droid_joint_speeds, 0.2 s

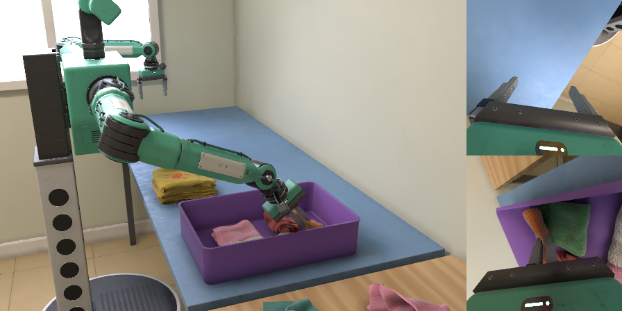R joints 60 96 -84 102 78 -26 105, 529 -632 94, 65 0 -76, -76 1 -65, 8. L joints 66 107 -62 129 99 -90 -53, 329 507 233, 0 0 -100, -97 -24 0, 110. Torso joints 632. Base. Camera -58 -1732 740, 31 89 -34, 94 -33 -2

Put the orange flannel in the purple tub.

[-0.09, 0.06, -0.09, 0.06, -0.11, 0.14, 0.09, 0.96, -0.06, 0.01, 0.03, 0.00, 0.00, 0.04, 0.00, 0.00, 0.006, 0.000, 0.000, 0.00]
